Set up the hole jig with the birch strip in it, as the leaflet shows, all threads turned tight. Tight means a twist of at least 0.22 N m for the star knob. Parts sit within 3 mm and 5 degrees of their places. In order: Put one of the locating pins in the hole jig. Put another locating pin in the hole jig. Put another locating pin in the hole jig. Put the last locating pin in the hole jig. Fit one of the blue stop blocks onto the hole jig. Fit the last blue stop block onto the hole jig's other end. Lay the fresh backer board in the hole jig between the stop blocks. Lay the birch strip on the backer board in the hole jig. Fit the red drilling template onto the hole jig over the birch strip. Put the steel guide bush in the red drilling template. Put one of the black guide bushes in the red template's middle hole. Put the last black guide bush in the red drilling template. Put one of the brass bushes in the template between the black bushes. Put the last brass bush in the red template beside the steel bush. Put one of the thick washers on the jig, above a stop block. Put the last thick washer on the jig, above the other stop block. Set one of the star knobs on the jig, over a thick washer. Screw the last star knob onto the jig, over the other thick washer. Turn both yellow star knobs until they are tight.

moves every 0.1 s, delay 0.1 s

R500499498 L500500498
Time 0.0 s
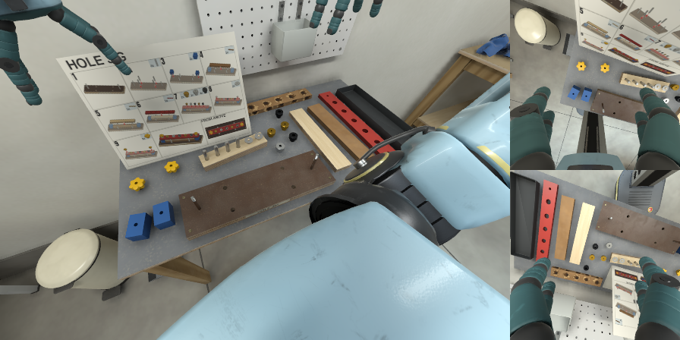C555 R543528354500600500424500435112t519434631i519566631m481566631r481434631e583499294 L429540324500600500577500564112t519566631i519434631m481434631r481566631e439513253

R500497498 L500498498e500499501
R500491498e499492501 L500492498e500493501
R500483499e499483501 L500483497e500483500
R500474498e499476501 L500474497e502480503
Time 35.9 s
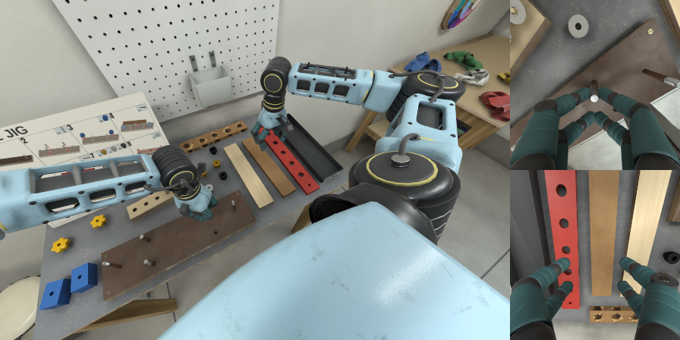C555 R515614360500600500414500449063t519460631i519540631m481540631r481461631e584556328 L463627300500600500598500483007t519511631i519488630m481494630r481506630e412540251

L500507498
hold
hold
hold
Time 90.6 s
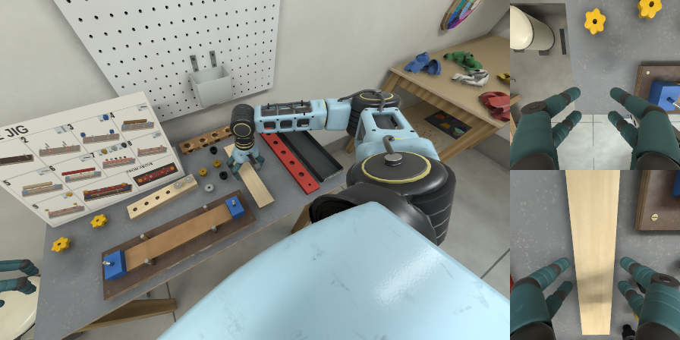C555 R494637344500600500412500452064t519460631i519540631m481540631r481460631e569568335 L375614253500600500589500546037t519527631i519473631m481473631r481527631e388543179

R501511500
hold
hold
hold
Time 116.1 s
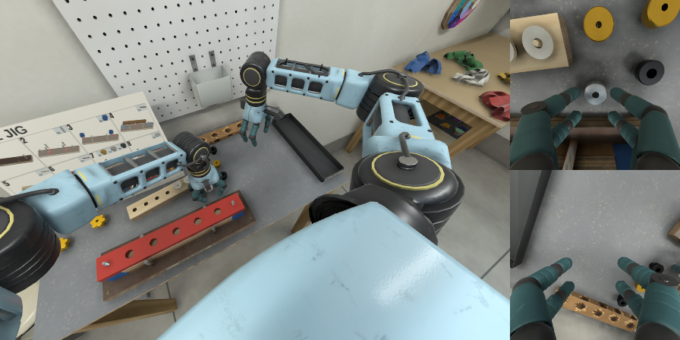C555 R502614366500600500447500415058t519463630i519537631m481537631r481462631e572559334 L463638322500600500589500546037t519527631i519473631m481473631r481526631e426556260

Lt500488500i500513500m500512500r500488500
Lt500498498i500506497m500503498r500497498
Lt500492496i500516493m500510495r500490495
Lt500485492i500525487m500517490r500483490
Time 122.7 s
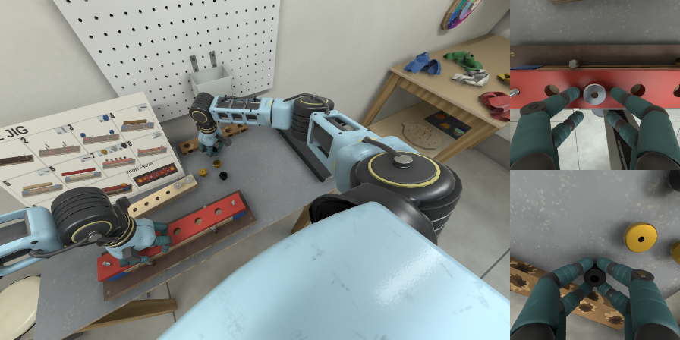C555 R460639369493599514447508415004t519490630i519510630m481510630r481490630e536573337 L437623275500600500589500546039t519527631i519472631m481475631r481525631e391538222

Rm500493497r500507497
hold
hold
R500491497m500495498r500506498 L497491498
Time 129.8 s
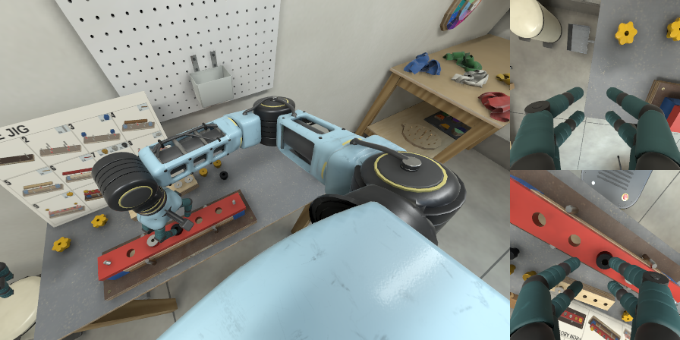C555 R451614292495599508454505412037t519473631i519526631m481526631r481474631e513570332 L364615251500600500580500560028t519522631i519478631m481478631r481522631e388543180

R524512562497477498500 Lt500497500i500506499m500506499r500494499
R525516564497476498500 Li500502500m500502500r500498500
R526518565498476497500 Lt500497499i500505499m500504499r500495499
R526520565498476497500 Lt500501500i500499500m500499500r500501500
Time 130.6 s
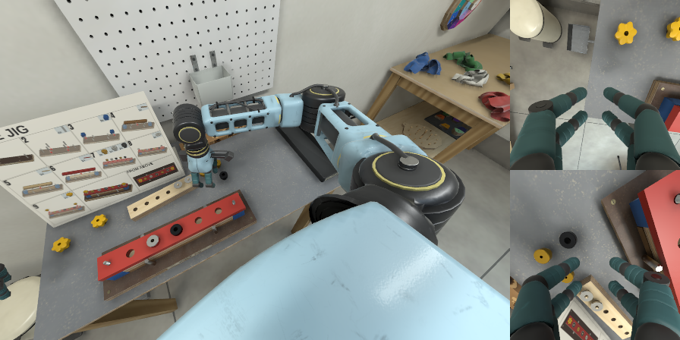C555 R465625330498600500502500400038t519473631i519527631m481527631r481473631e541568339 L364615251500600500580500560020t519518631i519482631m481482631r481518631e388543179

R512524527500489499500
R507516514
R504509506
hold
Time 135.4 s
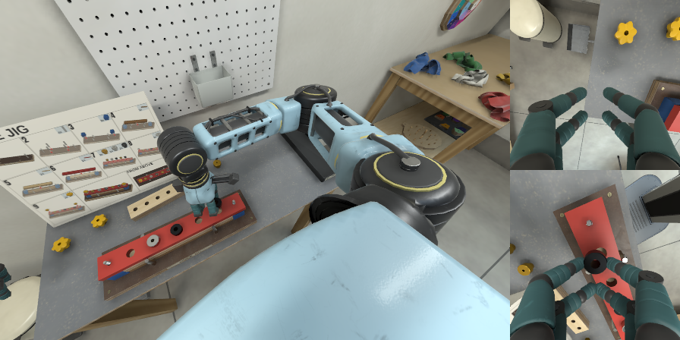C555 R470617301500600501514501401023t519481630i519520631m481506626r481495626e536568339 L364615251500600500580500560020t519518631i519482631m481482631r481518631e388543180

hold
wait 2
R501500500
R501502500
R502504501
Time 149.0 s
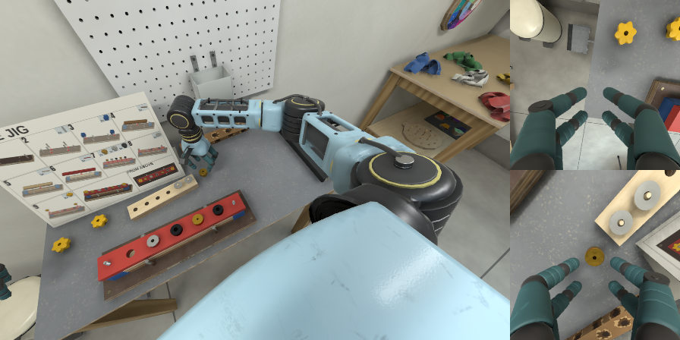C555 R455632348500600499402500520039t518472631i519527631m481527631r481473631e531573336 L364615251500600500580500560020t519518631i519482631m481482631r481518631e388543179

hold
hold
R501505499
R502511499
R502516499
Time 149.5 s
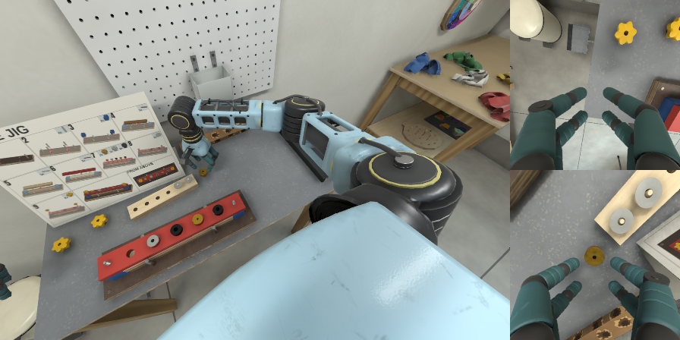C555 R455633348500600500402500520039t518472631i519527631m481527631r481473631e531574336 L364615251500600500580500560020t519518631i519482631m481482631r481518631e388543179

R502516499
R501512499
hold
hold
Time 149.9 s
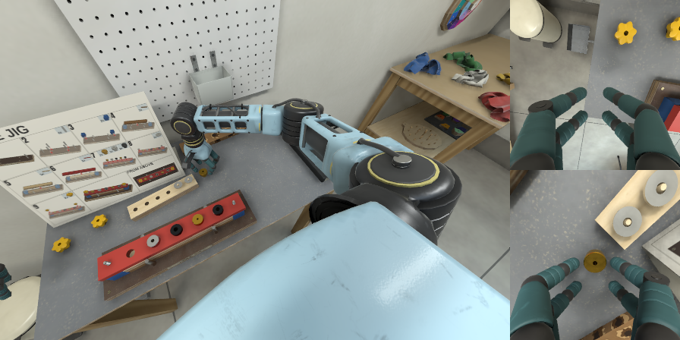C555 R455638348500600500402500520039t518472631i519527631m481527631r481473631e531576336 L364615251500600500580500560020t519518631i519482631m481482631r481518631e388543179

hold
hold
Rt500506500i500494500m500495500r500506500
Rt500512500i500488500m500489500r500512500
Rt500512500i500488500m500488500r500512500
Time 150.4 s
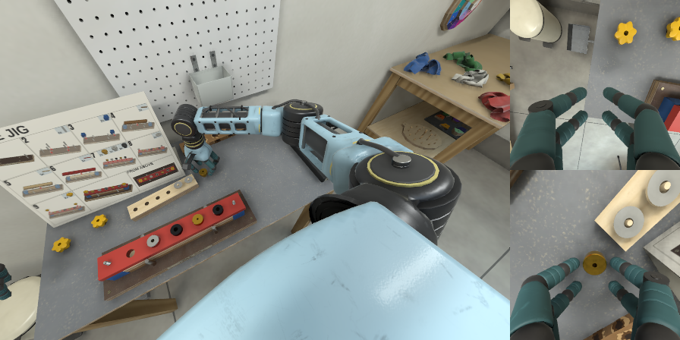C555 R455638347500600500402500520037t518474631i519526631m481526631r481474631e531576336 L364615251500600500580500560020t519518631i519482631m481482631r481518631e388543179

Rt500506500r500508500
Rt500505497i500490496m500494497r500506497
Rt500511494i500480491m500487493r500513493
Rt500516493i500473487m500482490r500519490
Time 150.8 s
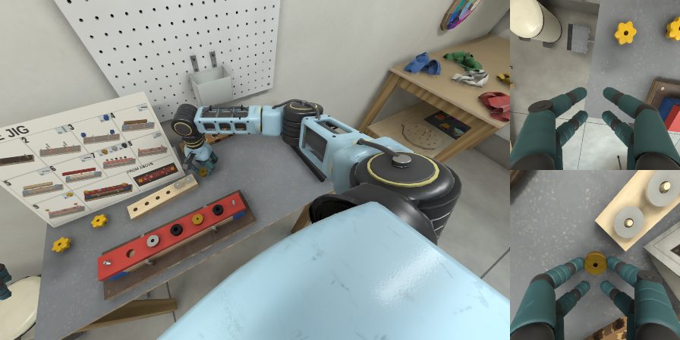C555 R455638348500600500402500520026t518480632i519521632m481515630r481486630e531576336 L364615251500600500580500560020t519518631i519482631m481482631r481518631e388543180

Rm500486493r500515493
Rt500518494i500473488m500489495r500511495
hold
hold
hold
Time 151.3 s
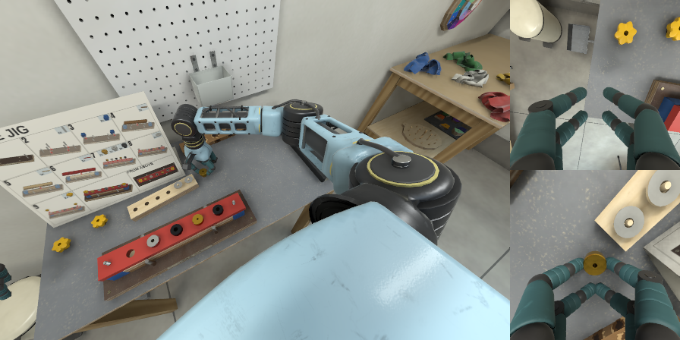C555 R455639347500600500402500520024t518480630i519520631m481506626r481495626e531576336 L364615251500600500580500560020t519518631i519482631m481482631r481518631e388543179

R501490499
R499479495
R494467485500498500500
R488460472500497500500
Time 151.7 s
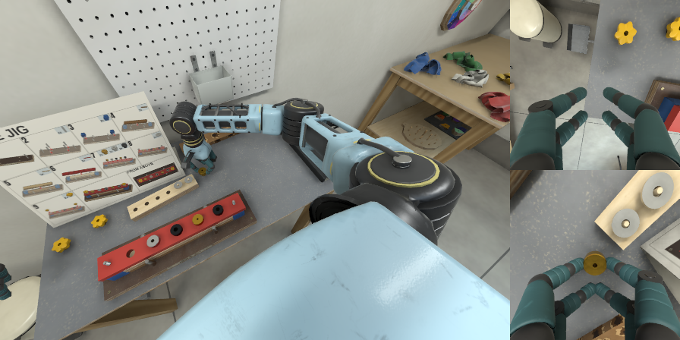C555 R455635347500600500402500520024t518480631i519520631m481506626r481495626e531575336 L364615251500600500580500560020t519518631i519482631m481482631r481518631e388543179

R481462458500494500500
R476468447500493500500
R473477439500491500500e468495492
R471483435500491500500e464495489
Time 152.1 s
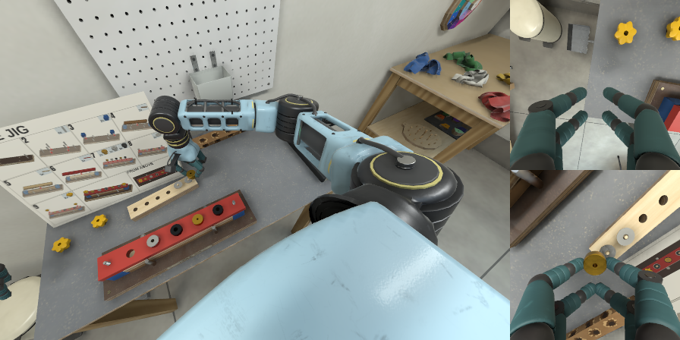C555 R449624334500600500401500514024t518480631i519520631m481506626r481495626e527573336 L364615251500600500580500560020t519518631i519482631m481482631r481518631e388543179

R471488433500491500500e461498485
R471489433500491500500e459499481
R471491433499491500500
R471490434499491500500
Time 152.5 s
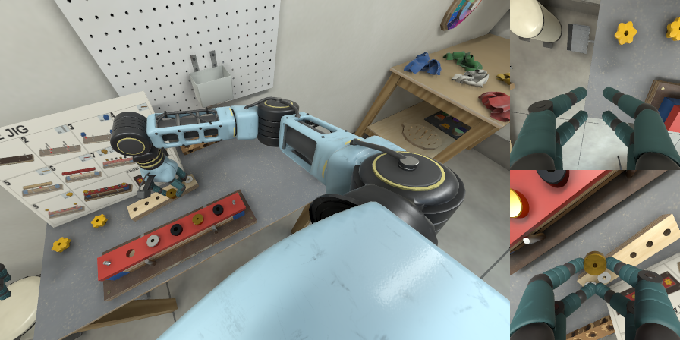C555 R439620314500600501400500504024t518480631i519520631m481506626r481495626e515571332 L364615251500600500580500560020t519518631i519482631m481482631r481518631e388543179

R470491434499490500500
R470491434500490501500
R471493435500491501500
R474495439500492501500
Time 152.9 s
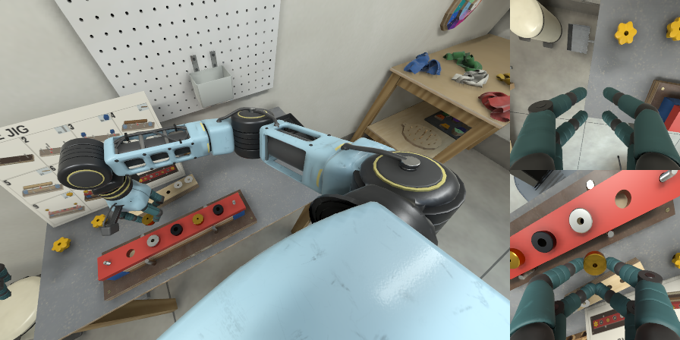C555 R429618293501600500400501494024t518480631i519520631m481506626r481495626e502571323 L365615251500600500580500560020t519518631i519482631m481482631r481518631e388543180

R479499450500493501500
R485502464
R492503479499497501500
R497502490
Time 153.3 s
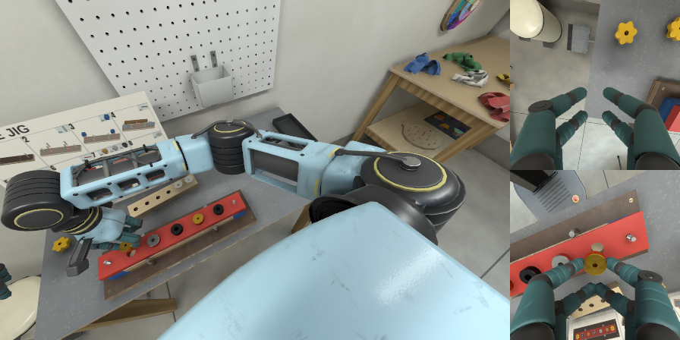C555 R422617278500600501401501487024t518480631i519520631m481506626r481495626e491570313 L365615251500600500580500560020t519518631i519482631m481482631r481518631e388543180

hold
hold
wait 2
R502501499
R503503499
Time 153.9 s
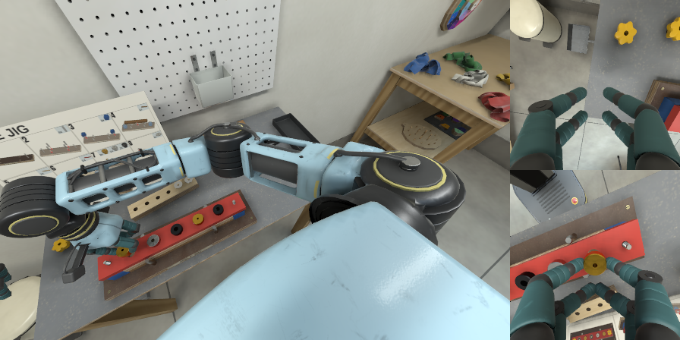C555 R422618277500600500401500486024t518480631i519520631m481506626r481495626e490571311 L365615251500600500580500560020t519518631i519482631m481482631r481518631e388543180

R503504499
R502504499
R502504500
R502504500
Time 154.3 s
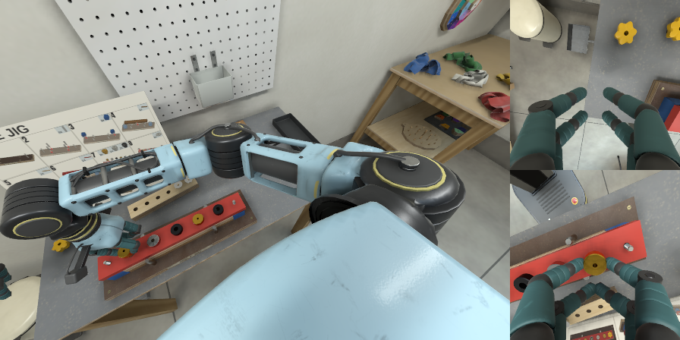C555 R422619276500600500401500486024t518480631i519520631m481506626r481495626e491571311 L365615251500600500580500560020t519518631i519482631m481482631r481518631e388543180

R502504500
R502505500
R501505500
R501505500
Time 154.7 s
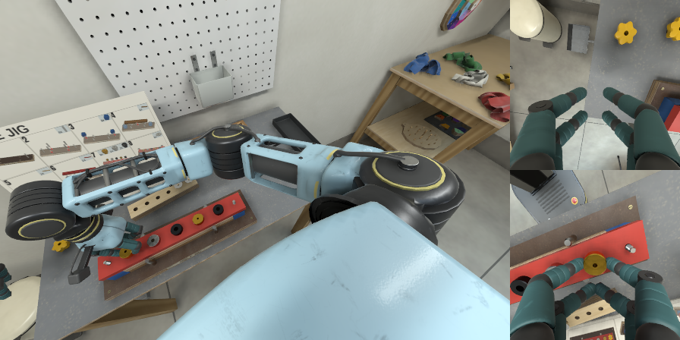C555 R422621276500600500401500486024t518480631i519520631m481506626r481495626e491572311 L365615251500600500580500560020t519518631i519482631m481482631r481518631e388543180

R501504500
hold
hold
R502500500t500513495i500479491m500492496r500508496
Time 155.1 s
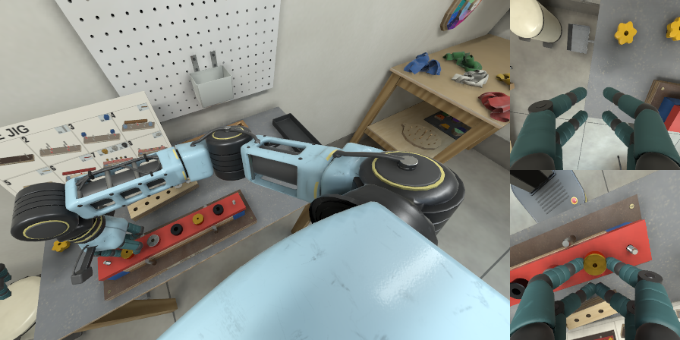C555 R422622276500600500401500486024t518480631i519520631m481506626r481495626e491573310 L365615251500600500580500560020t519518631i519482631m481482631r481518631e388543180

Rt500504499i500493498m500497499r500503499
R502499500t500499500i500501500m500501500r500499500
R501498500t500497500i500503500m500503500r500497500
Rt500496500i500505500m500505500r500495500
R501496500t500493500i500507500m500513503r500486503
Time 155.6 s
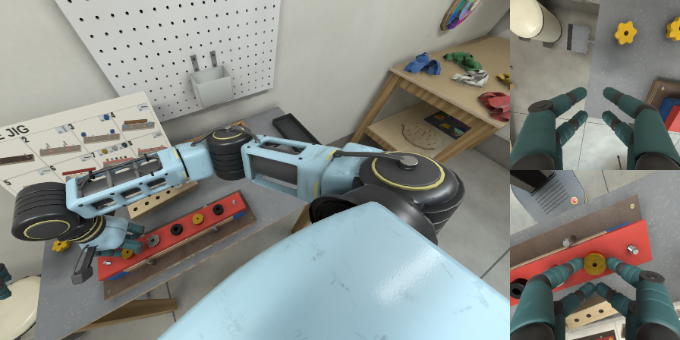C555 R422622276500600500401500486029t518477631i519522631m481508627r481492627e491573311 L365615251500600500580500560020t519518631i519482631m481482631r481518631e388543180

R505491503501499500500i500505500m500515504r500484504e500493504
R509484508500498500500t500498500i500502500m500513503r500486503 L503498501
R519481520500496500500m500509502r500491502 L506493505
R529481532500494500500 L512489511
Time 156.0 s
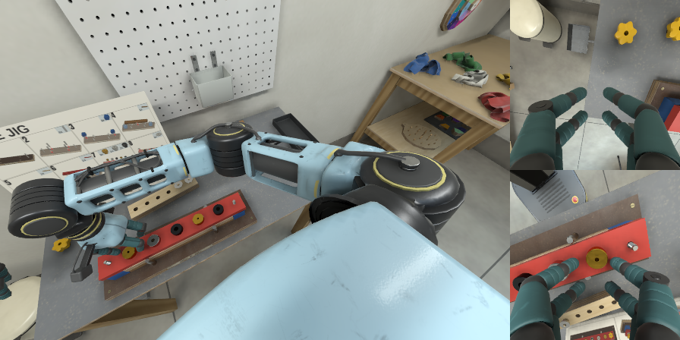C555 R423619278500600500401500485039t518472631i519527631m481523630r481477630e491571312 L365615251500600500580500560020t519518631i519482631m481482631r481518631e388543180

R538485543500492500500m500503501 L523489524
R544489550500491499500r500498500 L534493535
R547493553500490499500 L543499545
R547496554500490499500m500501500r500499500 L548503549
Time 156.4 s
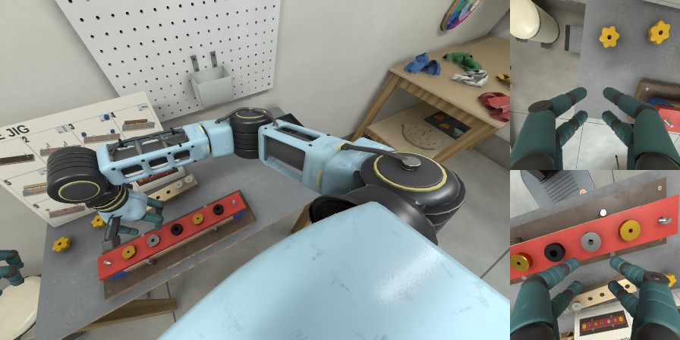C555 R434615291499600500403499477039t518473631i519527631m481526631r481474631e501571323 L371612259500600500580500561020t519518631i519482631m481482631r481518631e387541184

R548498554500489499500e553496533 L550506551e498491551
R548498554500489499500 L551507552
R548498554500489499500 L551508552
R548498554500490499500 L551509552
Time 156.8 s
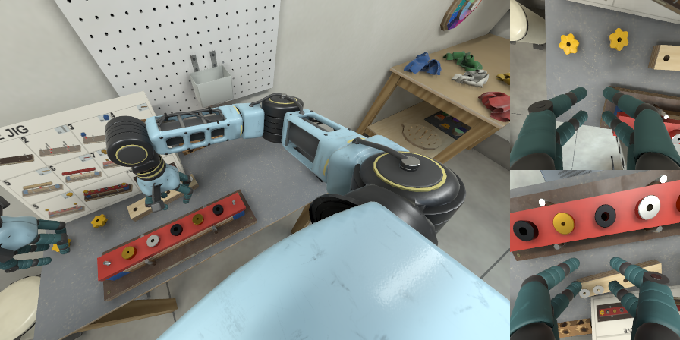C555 R448614307499600500406499465039t518473631i519527631m481527631r481473631e517570333 L386614274500600499580501560020t519518631i519482631m481482631r481518631e386538198

R548498554500490499500 L552509553
R548498554500490499500 L551509553
R548498554501490499500 L551509553e520504560
R548498554501490499500 L551509552e525505560
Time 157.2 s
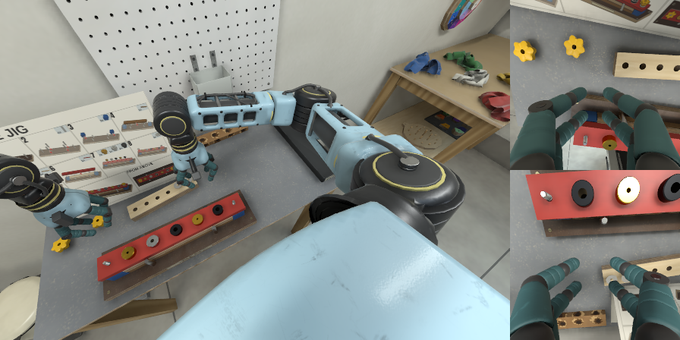C555 R462613324499600500411499455039t518473631i519527631m481527631r481473631e535568339 L402617291500600499580501560020t519518631i519482631m481482631r481518631e389538217

R547498553501490499500 L551509552
R547498553500490499500 L551509552
R545499551500490499500 L550510552
R541500547501490499500 L550511552
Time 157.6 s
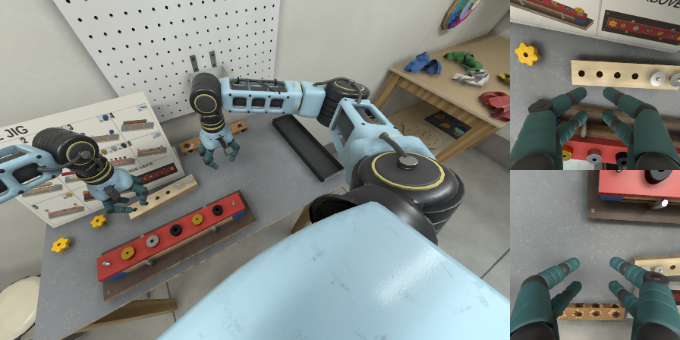C555 R477613341500600500416499446039t518473631i519527631m481527631r481473631e552565339 L417620307500600499580501560020t519518631i519482631m481482631r481518631e397540235

R534503538501492500500 L547514549
R525504528501494500500 L543517545
R515504516 L533519534
L523519523
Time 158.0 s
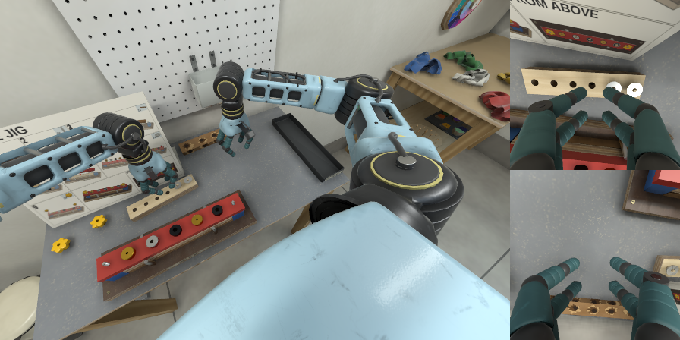C555 R487614353499600500421499439039t518473631i519527631m481527631r481473631e562563337 L431624322500600499580501561020t519518631i519482631m481482631r481518631e410546250

L512514512
R500499499
hold
hold
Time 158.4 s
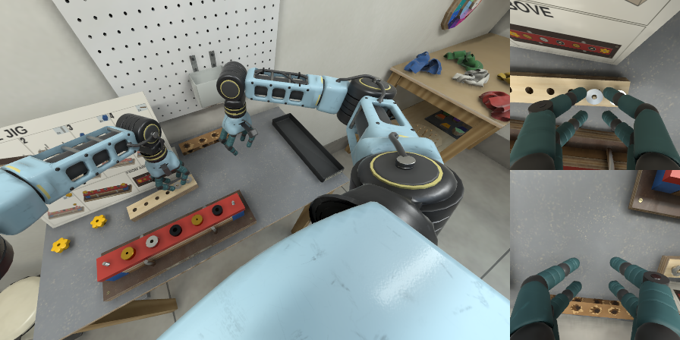C555 R488615354500600500422500438039t518473631i519527631m481527631r481473631e563563337 L436629327500600499580500561020t519518631i519482631m481482631r481518631e418551256

hold
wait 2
R499499498 L498499498
R499499497
hold
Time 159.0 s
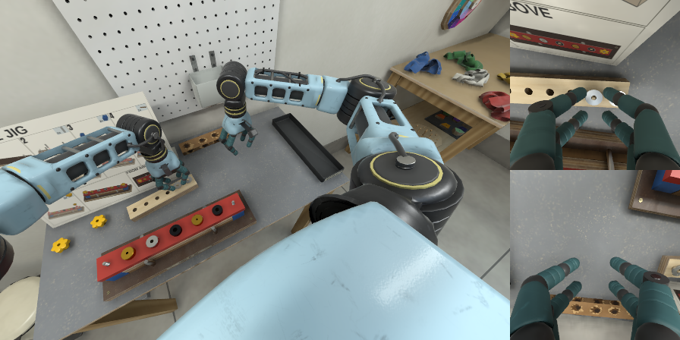C555 R488615354500600500422500438039t518473631i519527631m481527631r481473631e563563337 L436629327500600500580500560020t519518631i519482631m481482631r481518631e418551256

L499500498
hold
hold
L500505498
L500510498
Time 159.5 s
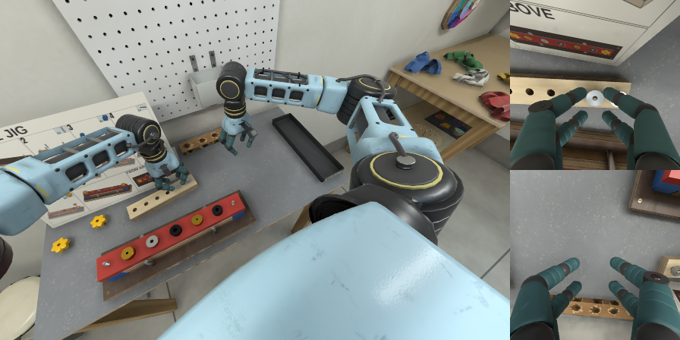C555 R488615354500600500422500438039t518473631i519527631m481527631r481473631e563563337 L435629327500600500580500560020t519518631i519482631m481482631r481518631e418551255

L500515498
L500515498
L500511498
hold
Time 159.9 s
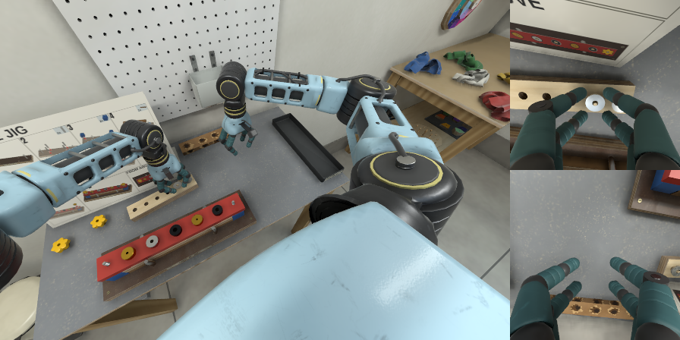C555 R488615354500600500422500438039t518473631i519527631m481527631r481473631e563563337 L435633327500600500580500560020t519518631i519482631m481482631r481518631e418554256

hold
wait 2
Lt500494500i500504501m500506500r500494500
hold
Lt500494500i500505500m500506500r500494500
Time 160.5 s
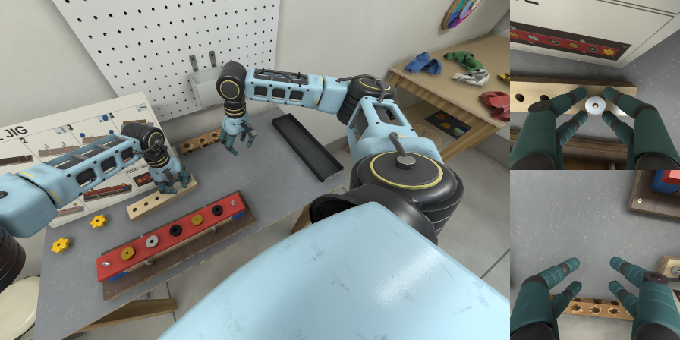C555 R488615354500600500422500438039t518473631i519527631m481527631r481473631e563563337 L435634327500600500580500560018t519517631i519482631m481483631r481517631e419555256

Lt500494500i500506500m500506500r500494500
Lt500494500i500506500m500506500r500494500
Lt500494500i500506500m500506500r500494500
Lt500500499i500506499m500501499r500499499
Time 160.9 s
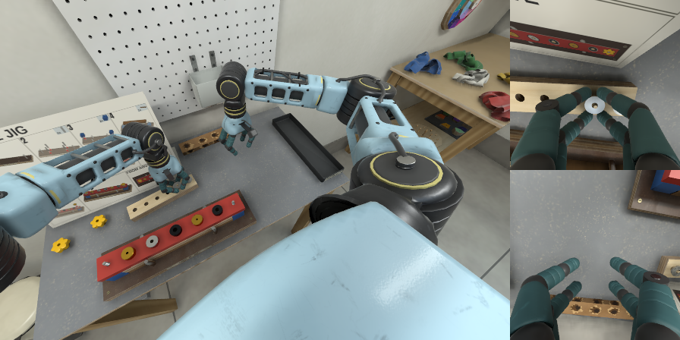C555 R488615354500600500422500438039t518473631i519527631m481527631r481473631e563563337 L435634327500600500580500560004t519509632i519489631m481490632r481510632e419555256

Lt500497498i500504498m500505498r500496498
Lt500492496i500510495m500511495r500489495
Lt500489496i500514493m500516493r500484493
hold
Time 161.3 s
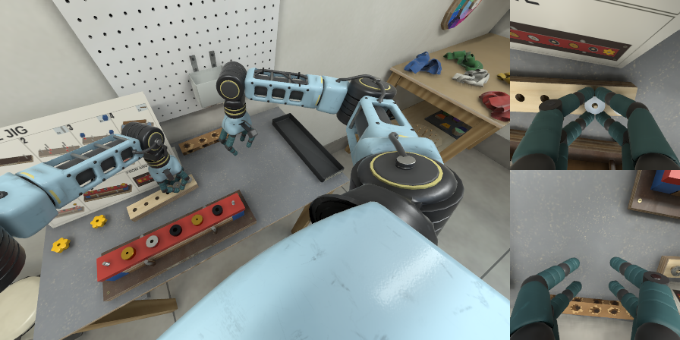C555 R488615354500600500422500438039t518473631i519527631m481527631r481473631e563563337 L435634327500600500580500560000t519506631i519492631m481493631r481507631e419555256

hold
hold
Rt500504500i500495500m500495500r500505500 L499490497
L498481493
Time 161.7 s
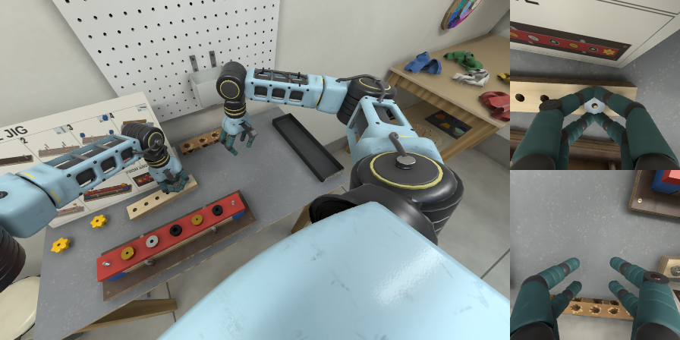C555 R488615354500600500422500438039t518473631i519527631m481527631r481473631e563563337 L435634327500600500580500560000t519505630i519492630m481494631r481506631e419555256

Rt500504500i500495500m500495500 L493470481500501500500
R498498498t500504500i500495500m500495500r500504500 L488465467500503500500
R492495495500501500500t500504500i500495500m500495500r500504500 L481466453500504500500e458465463
R483492491500502500500t500504500r500504500 L477471442500505500500
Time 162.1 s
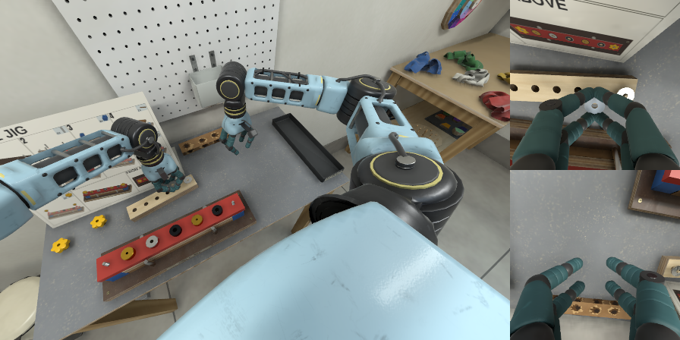C555 R488615354500600500422500438028t518477631i519522631m481522631r481478631e563563337 L433627323500600500580500560000t519505630i519492630m481494631r481506631e413549252

R468494483500504500500i500495499m500496499r500504499e469500507 L475478435499505500500
R455501477500505500500t500507498i500488496m500488496r500512496e457505507 L474483432499505499500
R444508471501506500500t500502499i500495499m500496499r500504499 L473486431498505499500
R438514468501507500500t500500501i500503501m500503501r500498501 L473488431499505499500
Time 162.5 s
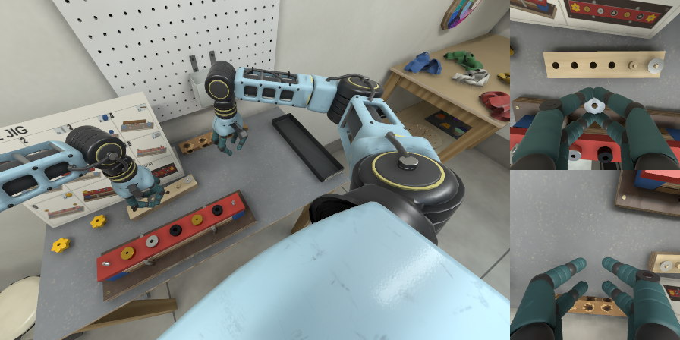C555 R480613350500600500420500441017t518482630i519515630m481515630r481484630e556563339 L426619305499600501583500555000t519505630i519492630m481494631r481506631e399539237

R435518467501507500500 L473489431498506500500
R435520467500508500500 L474491431499506500500
R438523468500507501500r500498501 L475495433498506500500
R443526471500506501500 L477500438499505499500
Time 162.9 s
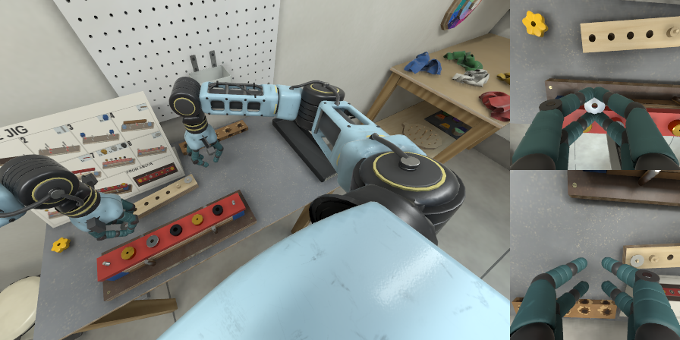C555 R461618341501600500415501447018t518482631i519517631m481517631r481483630e537568339 L418616284499600501586500550000t519505630i519492630m481494631r481506631e390535217

R456527477501505501500 L482507451e493505452
R471525484 L489512466499502500500
R485518491 L495511481
hold
